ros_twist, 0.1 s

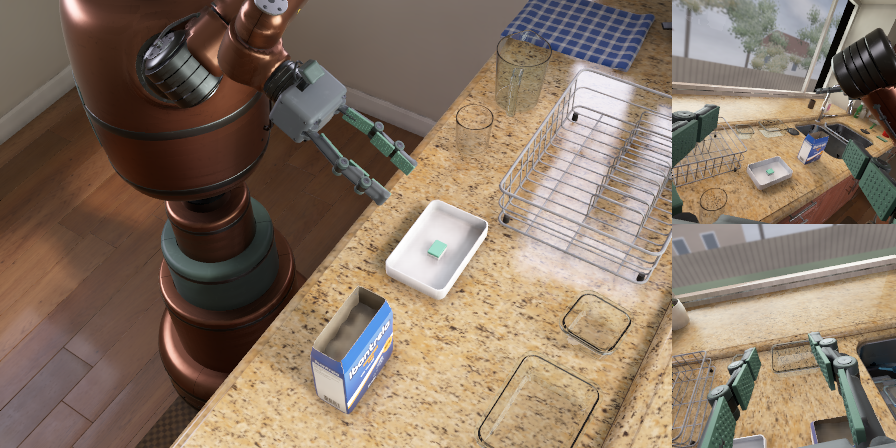R 335 -587 443, 61 -66 -45, -70 -71 10, 62. L 498 50 496, 8 -99 -7, -100 -8 3, 138. Camera 171 -1299 1235, 7 63 -77, 98 -19 -6

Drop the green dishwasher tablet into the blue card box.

right_twist: {linear: {x: 0.091, y: 0.067, z: -0.211}, angular: {x: 0.32, y: 0.31, z: -0.08}}
right_gripper: {position: 0.062}
left_twist: {linear: {x: 0.000, y: 0.000, z: 0.000}, angular: {x: 0.00, y: 0.00, z: 0.00}}
left_gripper: {position: 0.138}
